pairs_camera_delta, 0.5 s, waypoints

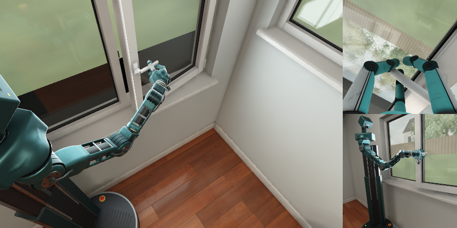R -100 -258 1151, -37 -71 60, -93 26 -26, 15, tips 0 -10 151, 14 8 152, -19 11 152. Camera 2115, 3 -59 -81

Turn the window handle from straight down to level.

position x=+50 y=+30 z=-26 rotation rx=+1.0 ry=-3.1 rz=-5.2 grip=+5 thumb thumb_x=+0 thumb_y=-9 thumb_z=+7 index index_x=-1 index_y=+0 index_z=+0 middle middle_x=+1 middle_y=-1 middle_z=+0
